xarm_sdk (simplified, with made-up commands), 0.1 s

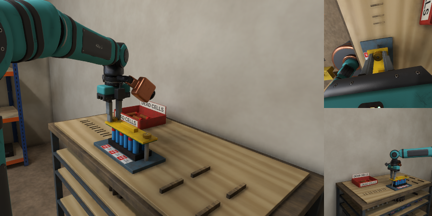R 602 7 113, 0 0 -100, 83 -56 0, 26. Base. Camera -169 -297 377, 95 16 -26, 18 -98 5
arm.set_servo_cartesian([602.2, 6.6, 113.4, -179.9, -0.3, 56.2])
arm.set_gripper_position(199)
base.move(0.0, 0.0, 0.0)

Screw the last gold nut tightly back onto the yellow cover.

arm.set_servo_cartesian([601.8, 7.1, 113.2, -179.8, -0.2, 50.7])
arm.set_gripper_position(110)
base.move(0.0, 0.1, 0.0)
